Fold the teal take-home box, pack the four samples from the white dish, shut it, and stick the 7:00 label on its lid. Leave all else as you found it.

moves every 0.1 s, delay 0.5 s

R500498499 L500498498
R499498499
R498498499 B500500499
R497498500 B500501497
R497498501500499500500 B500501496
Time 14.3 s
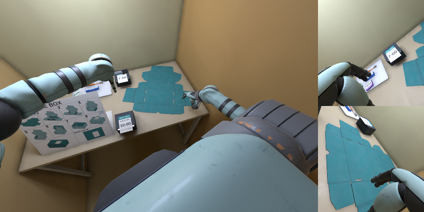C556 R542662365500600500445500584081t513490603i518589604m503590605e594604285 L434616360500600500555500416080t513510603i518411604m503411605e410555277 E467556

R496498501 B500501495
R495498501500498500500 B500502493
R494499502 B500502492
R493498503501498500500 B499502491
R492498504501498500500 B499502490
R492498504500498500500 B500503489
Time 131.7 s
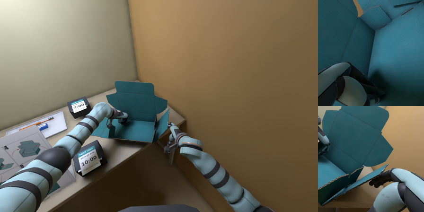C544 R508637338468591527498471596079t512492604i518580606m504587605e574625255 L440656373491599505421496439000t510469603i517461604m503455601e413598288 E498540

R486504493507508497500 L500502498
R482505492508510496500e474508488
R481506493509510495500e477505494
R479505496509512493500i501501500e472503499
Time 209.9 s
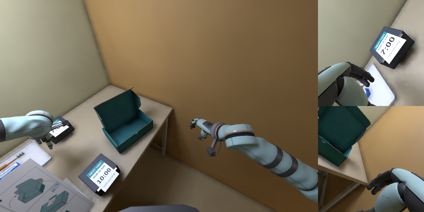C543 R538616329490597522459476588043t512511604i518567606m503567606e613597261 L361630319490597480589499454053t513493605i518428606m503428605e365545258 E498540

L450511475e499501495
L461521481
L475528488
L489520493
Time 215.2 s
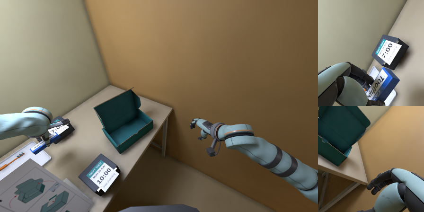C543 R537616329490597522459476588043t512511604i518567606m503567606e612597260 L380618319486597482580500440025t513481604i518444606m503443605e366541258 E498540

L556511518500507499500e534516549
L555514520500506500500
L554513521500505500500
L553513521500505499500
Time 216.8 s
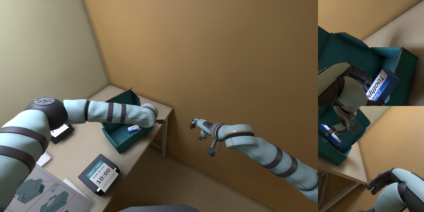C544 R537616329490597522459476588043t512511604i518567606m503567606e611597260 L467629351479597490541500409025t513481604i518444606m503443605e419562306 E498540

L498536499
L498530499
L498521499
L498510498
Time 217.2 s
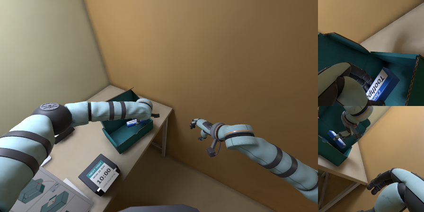C544 R537616329490597522459476588043t512511604i518567606m503567606e612597260 L463639360479597491540500408025t513481604i518444606m503443605e422570305 E498540

L499502498
hold
hold
hold
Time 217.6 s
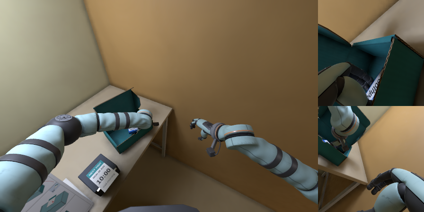C544 R537616329490597522459476588043t512511604i518567606m503567606e612597260 L462654360479597491540500408025t513481604i518444606m503443605e425579303 E498540

hold
L497498499
hold
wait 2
Lt501494499i500504499m500502499
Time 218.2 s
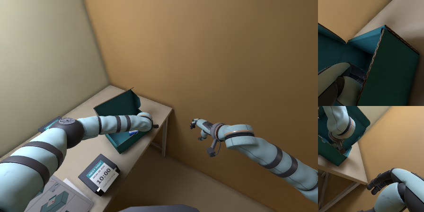C544 R537616329490597522459476588043t512511604i518567606m503567606e612597260 L462656360480598491540500408025t513481604i518444606m503443605e426579302 E498540

Lt501500500i500501500m500501500
Lt500501500i500499500m500499500
Lt500501500i500498500m500498500
Lt499502500i500497500m500497500
Lt500503500i500497500m500497500
Lt500508500i500490500m500491500
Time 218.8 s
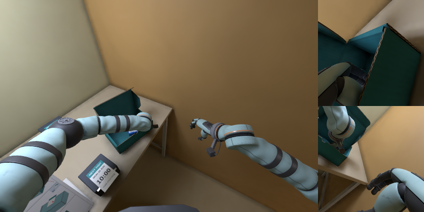C544 R537616329490597522459476588043t512511604i518567606m503567606e612597260 L462656360480598491540500408026t513482604i518443606m503443605e425579302 E498540

Lt500512500i500486500m500487500
Lt500511500i500486500m500487500
hold
Lt500503500
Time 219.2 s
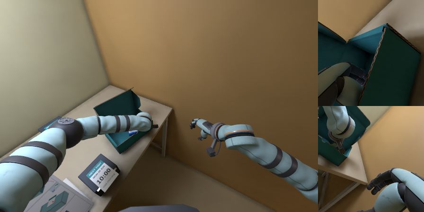C544 R537616329490597522459476588043t512511604i518567606m503567606e612597260 L462656360480598491540500408031t513484605i518441606m503440606e425579302 E498540

hold
hold
hold
L499488498
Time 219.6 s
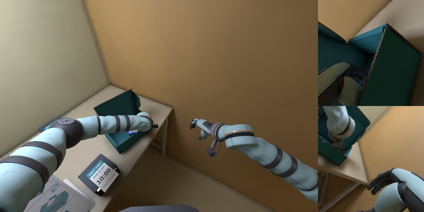C544 R537616329490597522459476588043t512511604i518567606m503567606e612597260 L462656360480597491540500408056t513495605i518426606m503427606e425579302 E498540

L499470499
L500456500e490474507
L502449500e492469508
L504444501
L507440503
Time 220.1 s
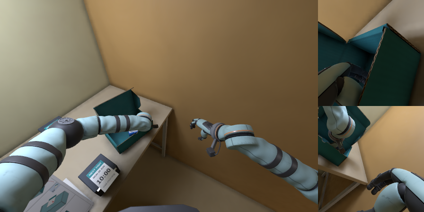C544 R537616329490597522459476588043t512511604i518567606m503567606e612597260 L462654360480598491540500408060t513497605i518424606m503425606e424578303 E498540

L508438503
L507438503
L501448495
L488464480
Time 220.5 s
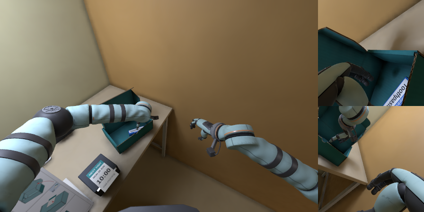C544 R537616329490597522459476588043t512511604i518567606m503567606e612597260 L463632361480598492540500408060t513497605i518424606m503425606e420565305 E498540

L476485467
L468507460
L464521456
L464525455
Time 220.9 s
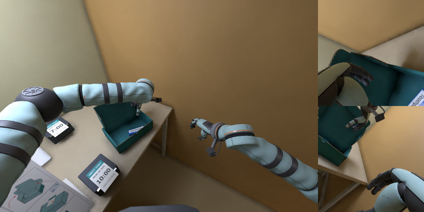C544 R537616329490597522459476588043t512511604i518567606m503567606e612597260 L465607361480598492540500408060t513497605i518424606m503425606e418551307 E498540

L464525455
L465525455
L463524456499498500500
L458521460499496500500
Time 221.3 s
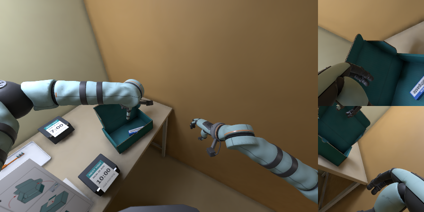C544 R537616329490597522459476588043t512511604i518567606m503567606e612597260 L453608345480598492539501408060t513497605i518424606m503425606e403547301 E498540

L454510476499491500500
L451494502499483500500
L450483521499478500500
L452477529500477500500
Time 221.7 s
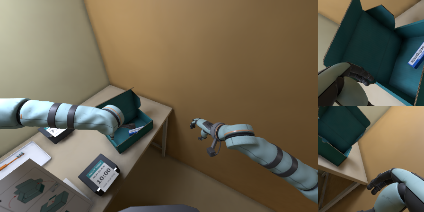C544 R537616329490597522459476588043t512511604i518567606m503567606e612597260 L438618326480598492540501408060t513497605i518424606m503425606e387551290 E498540

L452477528500477501500
L450479524501477501500
L448489511501481500500
L448503491501487500500
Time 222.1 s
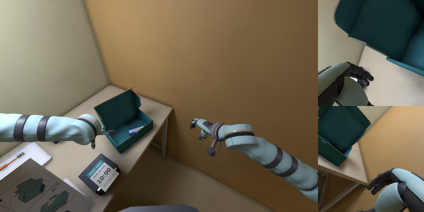C543 R538616329490597522459476588043t512511604i518567606m503567606e613597261 L417618325483598487560500420060t513497605i518424606m503425606e377547279 E498540

L449513475501491501500
L451517468500493501500
L453519467500494500500
L454520467500495500500
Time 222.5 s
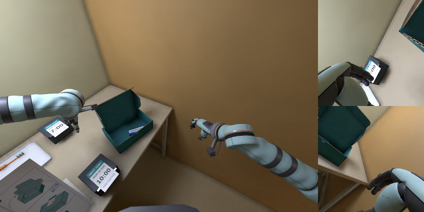C544 R537616329490597522459476588043t512511604i518567606m503567606e612597260 L394610334489598482583499444060t513497605i518424606m503425606e373542274 E498540

L454520467500495501500
L454519467500494501500
L454519467501494500500
L454519467501495500500
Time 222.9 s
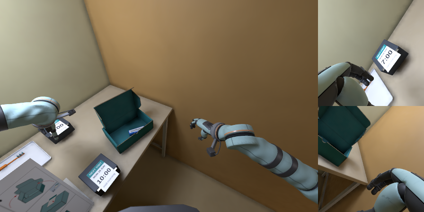C543 R538616329490597522459476588043t512511604i518567606m503567606e613597261 L373618322491598481589499454060t513497605i518424606m503425606e366542259 E498540

L455520467500495500500
L456521468500495500500
L463525473500496501500
L475532481500497501500
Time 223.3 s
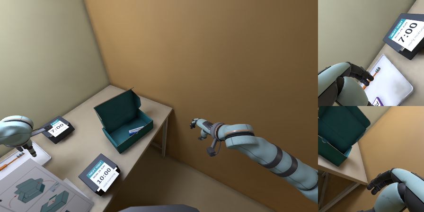C544 R538616329490597522459476588043t512511604i518567606m503567606e612597260 L352628308492598481593500462060t513497605i518424606m503425606e363541247 E498540

L487528490e500515511
L496512496
hold
L502498498
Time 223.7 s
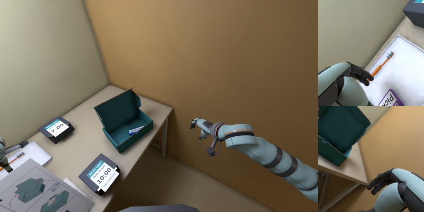C543 R538616329490597522459476588043t512511604i518567606m503567606e613597261 L333638295494598480595499469060t513497605i518424606m503425606e362542243 E498540

hold
L501506499500499500500
L500519499500498500500
L500523499
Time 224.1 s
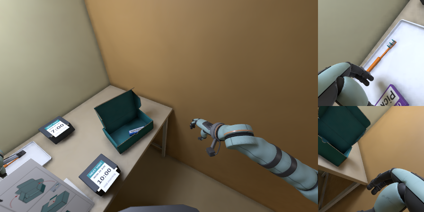C543 R538616329490597522459476588043t512511604i518567606m503567606e613597260 L329647292494598480595500470060t513497605i518424606m503425606e362547246 E498540

L500515499
L500507499
L500504499
L501503500
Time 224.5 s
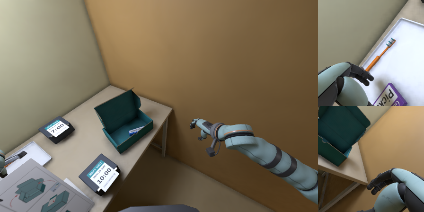C543 R537616329490597522459476588043t512511604i518567606m503567606e612597261 L329651292494598480596500471060t513497605i518424606m503425606e362550248 E498540

hold
hold
Li500501500
Li500501499
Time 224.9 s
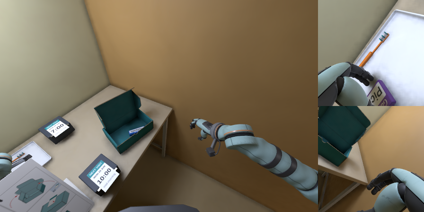C543 R538616329490597522459476588043t512511604i518567606m503567606e613597261 L329656292494598480596500472060t513497605i518424606m503425606e363554250 E498540

Lt500496500i500503500m500505500
Li500504500
Lt500496500i500505500m500505500
Lt500496500m500505500
Lt500496500i500505500m500505500
Lt500496500i500505500m500506500
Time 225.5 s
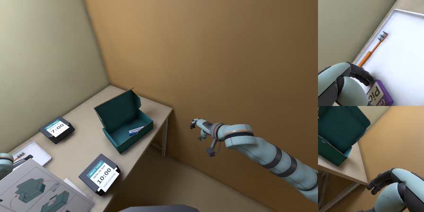C543 R538616329490597522459476588043t512511604i518567606m503567606e612597261 L329657292494598480596500472059t513497605i518424605m503426606e363554250 E498540

Lt500496500i500505500m500506500
Lt500501500i500505500m500500499
Li500505500
Li500505500
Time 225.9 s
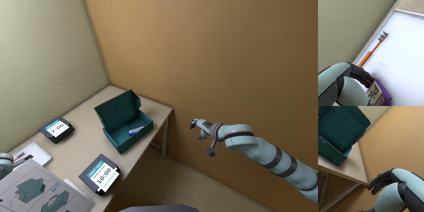C543 R538616329490597522459476588043t512511604i518567606m503567606e612597261 L329657292494598480596500472049t513492605i517428605m503432606e363554250 E498540

Li501505500
Lt500497500i500501500m500501500
Lt500492500i500503500m500502500
Lt500487499i500505499m500504500
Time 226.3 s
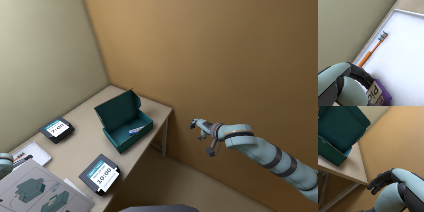C543 R538616329490597522459476588043t512511604i518567606m503567606e612597261 L329657292494598480596500472046t513492605i517433605m503433605e363554250 E498540

Li500506499
Lt501488499i500508499m500505499
Li500509499
hold
hold
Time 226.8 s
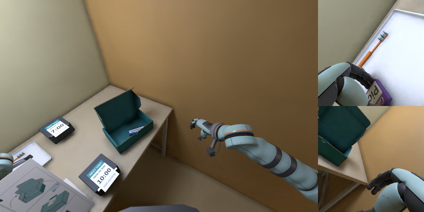C543 R537616329490597522459476588043t512511604i518567606m503567606e612597261 L329657292494598480596500472044t513490605i517434605m503434605e363554250 E498540

L501498498
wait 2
L500493500
L501484500
L501478499
L500476498
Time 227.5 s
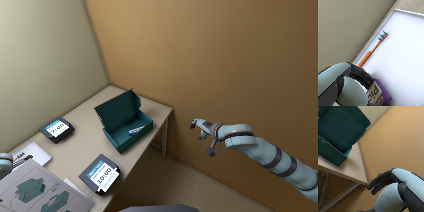C543 R538616329490597522459476588043t512511604i518567606m503567606e612597261 L329657292494598480596500472043t513490605i518435605m503435605e363554250 E498540

L501481499
hold
hold
hold
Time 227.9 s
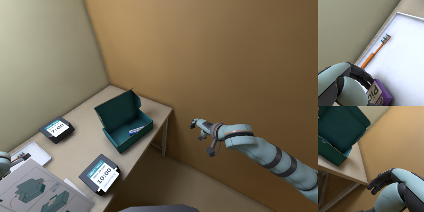C543 R538616329490597522459476588043t512511604i518567606m503567606e613597260 L329652292494598480596500471043t513490605i518435605m503435605e362550248 E498540

L500498499
hold
Le502496505
hold
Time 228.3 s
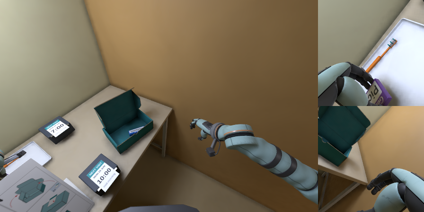C543 R538616329490597522459476588043t512511604i518567606m503567606e612597261 L329647292494598480596500472043t513490605i518435605m503435605e362547246 E498540

Re500500501 Le502495508
hold
Le502497507
hold
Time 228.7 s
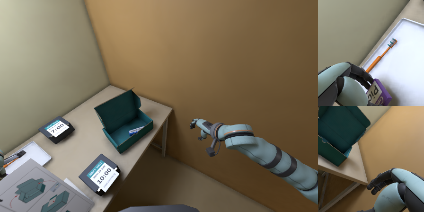C543 R538616329490597522459476588043t512511604i518567606m503567606e613597261 L329647292494598480596500472043t513490605i518435605m503435605e362546247 E498540

hold
hold
hold
L513481511500504500500
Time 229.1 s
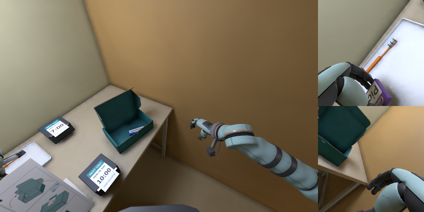C543 R538616329490597522459476588043t512511604i518567606m503567606e613597261 L329647292494598480596500472043t513490605i518435605m503435605e363545249 E498540

L526465523500508500500
L535465532500512500500
L541472537500514500500
L543475540500515500500
L543476540500515500500
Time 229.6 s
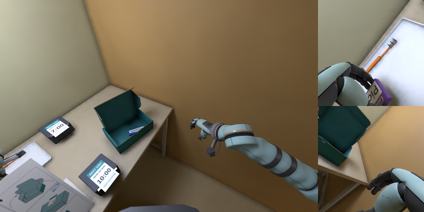C543 R538616329490597522459476588043t512511604i518567606m503567606e613597261 L329646292494598480596500471043t513490605i518435605m503435605e363543249 E498540

L546477537500516500500
L550479532500516499500
L555483523501516499500
L559488515501516500500e507498519
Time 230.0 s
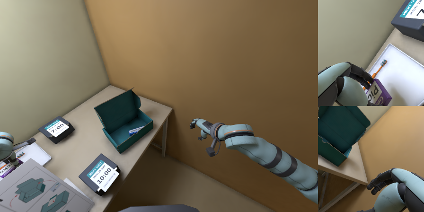C543 R537616329490597522459476588043t512511604i518567606m503567606e612597261 L345632308490598481588500453043t513490605i518435605m503435605e364539250 E498540

L562491510500515500500e509498523
L563493506500515499500e511501525
L563496501500513499500e512502526
L562499497500511500500
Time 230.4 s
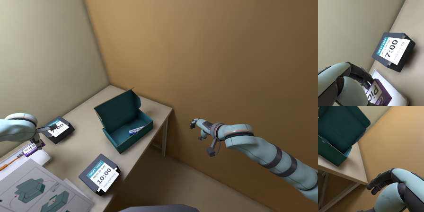C543 R538616329490597522459476588043t512511604i518567606m503567606e613597260 L366623323486598484574500433043t513490605i518435605m503435605e366538257 E498540

L562502493500509500500
L562504491500507499500
L562506494500506499500
L562506499500505500500e541509544
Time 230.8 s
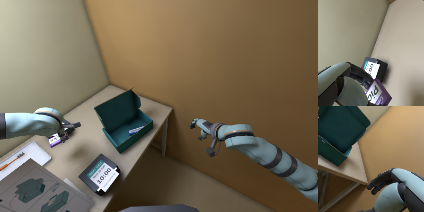C543 R537616329490597522459476588043t512511604i518567606m503567606e612597261 L393620328483598488557500418043t513490605i518435605m503435605e371538268 E498540

L560508509499504500500
L554509521
L539509534500500499500
L522509543501499499500
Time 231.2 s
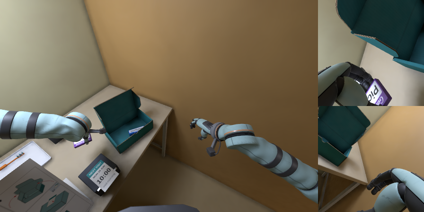C544 R537616329490597522459476588043t512511604i518567606m503567606e612597261 L421621325481598491546501411043t513490605i518435605m503435605e382542284 E498540

L505515540
L494521531
L492528517501500499500
L495534505
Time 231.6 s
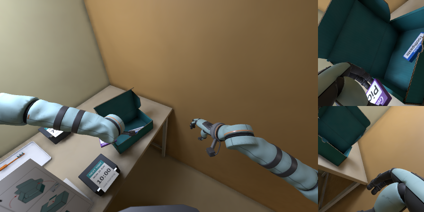C543 R537616329490597522459476588043t512511604i518567606m503567606e612597260 L445626332480598491542500409043t513490605i518435605m503435605e401548300 E498540

L497538500
L498539499
L498532499e509521499
L498523499
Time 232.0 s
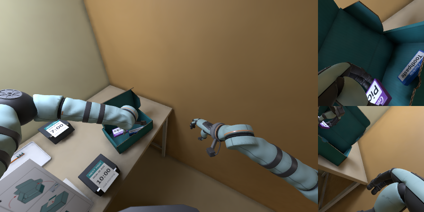C544 R537616329490597522459476588043t512511604i518567606m503567606e612597260 L448634348481598491543500410043t513490605i518435605m503435605e407557302 E498540

L498511499
hold
hold
hold
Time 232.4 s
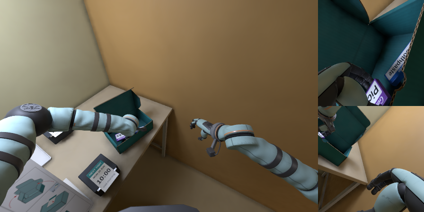C544 R537616329490597522459476588043t512511604i518567606m503567606e612597260 L448651348481598491543500410043t513490605i518435605m503435605e410568302 E498540

Lt501494500i500504500m500502500
Lt500501500i500501500m500501500
Li500499500m500499500
Lt500501500i500498500m500498500
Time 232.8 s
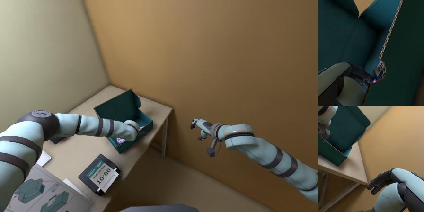C543 R537616329490597522459476588043t512511604i518567606m503567606e612597260 L447656348481598491543500410043t513490605i518435605m503435605e411570302 E498540

Lt500501500i500497500m500497500
Lt500502500i500497500m500497500
Lt500507500i500491500m500491500
Lt500507500i500490500m500490500
